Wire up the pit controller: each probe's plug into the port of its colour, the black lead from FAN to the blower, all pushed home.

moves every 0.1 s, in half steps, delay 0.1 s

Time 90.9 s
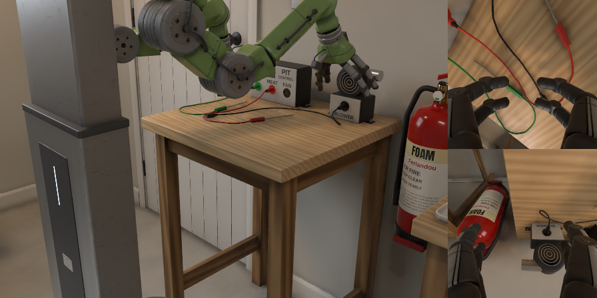C521 R580577571538588527434506575126t518426647i518574647m482574647r482426647e499555514 L502595626515598509490510401039t518528631i518473631m482472631r482528631e428548582

L468512472482430517500
L473510475486440514500e506486503
L477508481489452511500e504498503
L484504488493468509500e506502503
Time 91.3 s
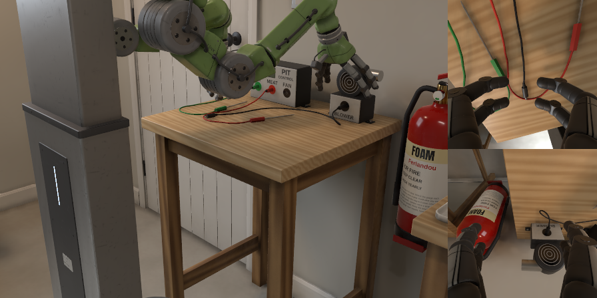C521 R580577571538588527434506575126t518426647i518574647m482574647r482426647e499555514 L496598621502600501537500407039t518528631i518473631m482472631r482528631e428544582

L491502493497482506500e504500503
L496500497498492502500e502500502
hold
hold
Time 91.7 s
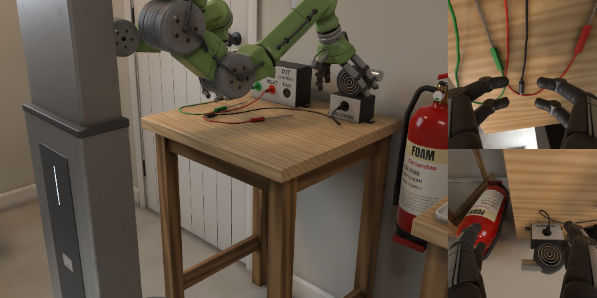C521 R580577571538588527434506575126t518426647i518574647m482574647r482426647e499555514 L494599620498600498548499413039t518528631i518473631m482472631r482528631e428544582

Re496490499 L498508498500502500500t500496500i500502500m500502500r500498500
L496520497500504500500t500494500i500505500m500505500r500494500
L496532497502508498500i500505500m500505500
L495540495502510498500t500499499i500504498m500504498r500496498
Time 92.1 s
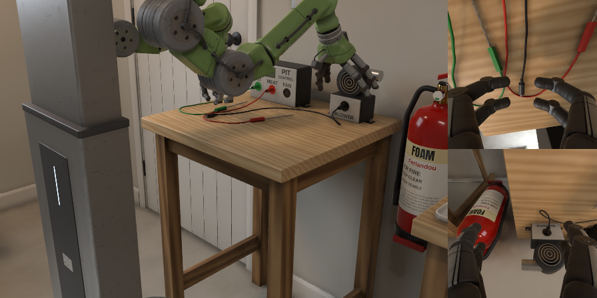C521 R580577571538588527434506575126t518426647i518574647m482574647r482426647e499554513 L494602619498600498547499411031t518523631i518476631m482475631r482525631e428545582

L496538497502510498500t500491496i500516492m500516492r500484492
L496534497502506498500t500499500i500503500m500503500r500497500
L498526498502502498500i500499502
L498520498t500499500i500503500m500504500r500497500
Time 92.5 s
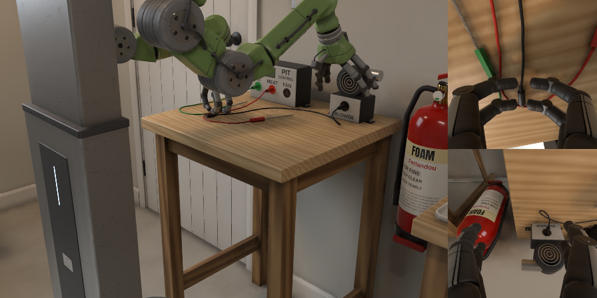C521 R580577571538588527434506575126t518426647i518574647m482574647r482426647e499554513 L493610619499600499541500409018t518519629i518485628m482484628r482516628e426548581

L498516498t500500501i500497501m500498501r500503501
L498512498m500498501
L498508500i500496502
Lr500502501
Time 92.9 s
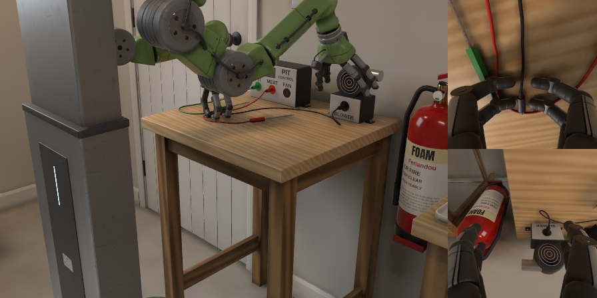C521 R580577571538588527434506575126t518426647i518574647m482574647r482426647e499554513 L493613619500600500541500409021t518519630i518482630m482482630r482518630e426550581

Lt500501501i500499501m500498501
Li500498501m500497501r500502501
Lt500497501i500501501m500501501r500499501
Lt500495501i500504501m500504501r500496501
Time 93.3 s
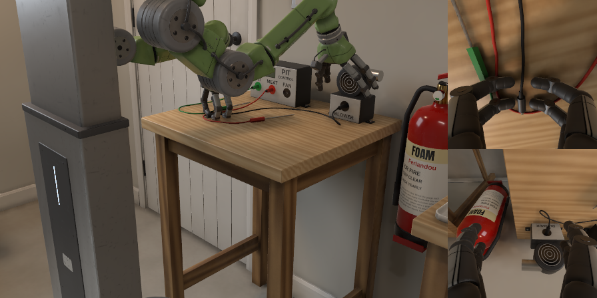C521 R580577571538588527434506575126t518426647i518574647m482574647r482426647e499554513 L493613619500600500541500409022t518519630i518481630m482482630r482519630e426550581

hold
Lt500497500i500505500m500504500r500496500
Lt500497500i500505500m500505500r500495500
hold
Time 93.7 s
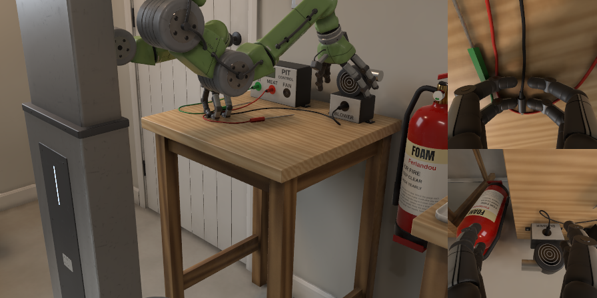C521 R580577571538588527434506575126t518426647i518574647m482574647r482426647e499554513 L493613619500600500541500409011t518513630i518487630m482486630r482514630e426550581

Lt500497501i500504501m500504501r500496501
Lt500497501i500504501m500499501r500501501
Lt500497500i500505500m500499500
Lt500496500i500505500
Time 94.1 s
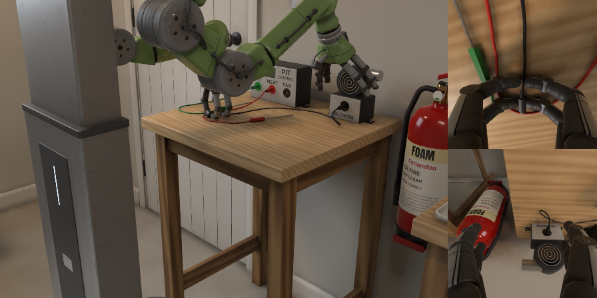C521 R580577571538588527434506575126t518426647i518574647m482574647r482426647e499554513 L493613619500600500541500409003t518510631i518491631m482487631r482513631e426550581

Lt500496500i500505500r500501500
Li500505500
Lt500496500i500505500
Lt500496497i500508495m500508496r500492496
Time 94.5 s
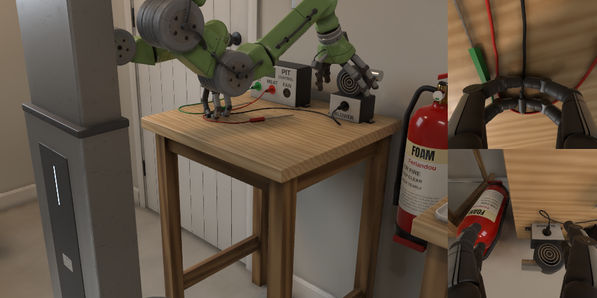C521 R580577571538588527434506575126t518426647i518574647m482574647r482426647e499554513 L493613619500600500541500409000t518508631i518493631m482486630r482514630e426550581

L496506497t500486489i500522483m500522485r500477485
Lt500478480i500532469m500532473r500468473
L498502498t500477479i500533466m500533470r500467470
L498492498m500533472r500468472
